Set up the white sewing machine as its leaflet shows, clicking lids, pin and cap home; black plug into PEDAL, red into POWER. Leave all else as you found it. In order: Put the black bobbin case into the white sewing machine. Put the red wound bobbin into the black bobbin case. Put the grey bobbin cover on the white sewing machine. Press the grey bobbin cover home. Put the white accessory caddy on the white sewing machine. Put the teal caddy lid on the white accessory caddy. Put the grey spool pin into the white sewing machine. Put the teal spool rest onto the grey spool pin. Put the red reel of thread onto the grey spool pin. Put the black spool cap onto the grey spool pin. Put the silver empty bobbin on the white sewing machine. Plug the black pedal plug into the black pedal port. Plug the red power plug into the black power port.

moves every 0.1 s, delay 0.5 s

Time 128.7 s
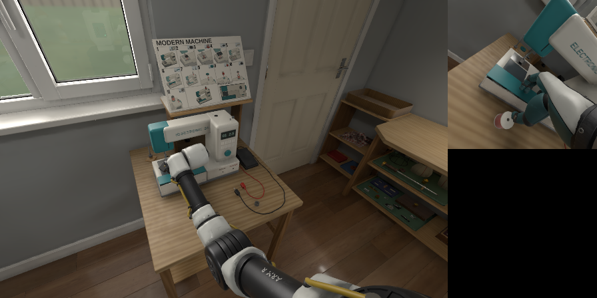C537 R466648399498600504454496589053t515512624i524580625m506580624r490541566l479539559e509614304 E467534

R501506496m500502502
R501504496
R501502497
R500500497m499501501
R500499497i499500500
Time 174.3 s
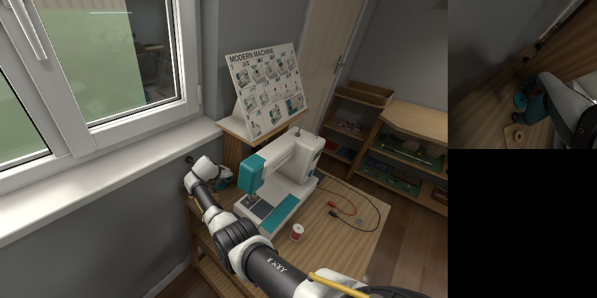C537 R503667407503600502556496583057t515511625i524583626m506584626r490540566l479539559e514610310 E467534

Rm500496500
Ri500496499m500495500
Rt500504499i500494499m499495500
Rt500504499i500494499m499495500
R503498499t500504500i500495500m499495500
Rt500504500i500496500m500496500
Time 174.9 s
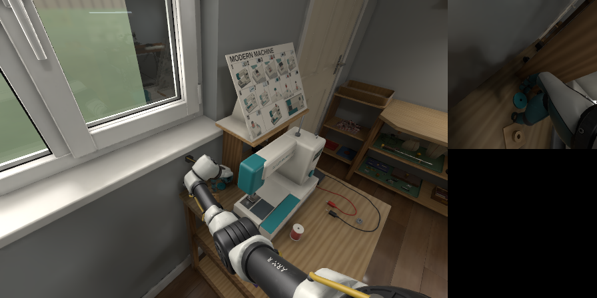C537 R503667407502600502556497583055t515511625i524582626m507581625r490540566l479539559e514610310 E467534

Rt500504500i500496500m500496500
Rt500505500i500496500m500496500
Ri500496500m500495500
Rt500505500i500496500m500501500
Rt500505500i500496500
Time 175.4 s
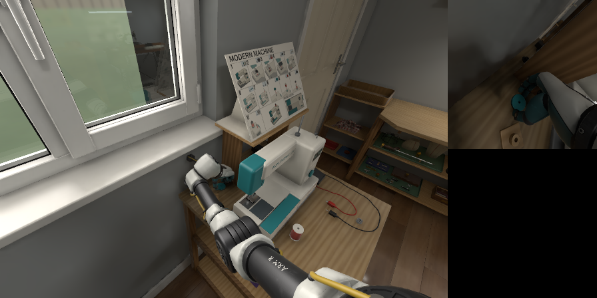C537 R504667407502600500556499583038t515518624i524573625m506568625r490540566l479539559e515610309 E467534

Rt501500500i500496501
Rt500499500i500496500
R500499499t500498500i500495500
Ri500494500
hold
